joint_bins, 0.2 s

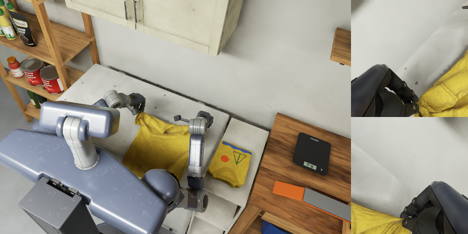R joints 28 39 -40 98 16 -79 15, 591 -171 133, 19 2 -98, 98 9 19, 0, tips 14 43 124, 22 51 126, 2 49 125, -13 47 121, -27 49 109. L joints 46 46 -67 103 30 -72 21, 554 148 109, 17 -4 -99, -95 25 -17, 0, tips 15 -37 126, 21 -52 126, 5 -52 125, -13 -47 122, -28 -49 109. Torso joints 598. Base. Camera -236 -373 1211, 59 24 -77, 44 -90 5

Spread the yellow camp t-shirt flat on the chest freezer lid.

120 133 126 107 119 135 141 0 128 128 128 128 128 128 128 128 128 128 128 128 128 128 128 117 131 130 111 125 129 133 0 128 128 128 128 128 128 128 128 128 128 128 128 128 128 128 128 128 128 128
